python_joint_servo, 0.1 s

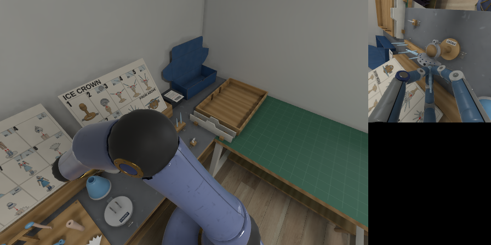R joints -57 29 5 106 -47 70 -27, 396 267 155, 47 -50 -73, -25 71 -65, 4, tips 0 -9 146, 10 6 147, -8 5 147. Torso joints 501. Base. Camera 18 135 725, 67 -14 -73, -20 -98 0
arm.servo_j([-0.989, 0.499, 0.096, 1.855, -0.818, 1.224, -0.471])
arm.gripper.move(0.004)
arm.move_thumb(0.000, -0.009, 0.146)
arm.move_index(0.010, 0.006, 0.147)
arm.move_middle(-0.008, 0.005, 0.147)
torso.move(0.501)
base.move(0.000, 0.000, 0.000)

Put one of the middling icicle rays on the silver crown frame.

arm.servo_j([-0.986, 0.499, 0.094, 1.858, -0.819, 1.220, -0.472])
arm.gripper.move(0.000)
arm.move_thumb(0.000, -0.006, 0.145)
arm.move_index(0.006, 0.003, 0.145)
arm.move_middle(-0.004, 0.002, 0.145)
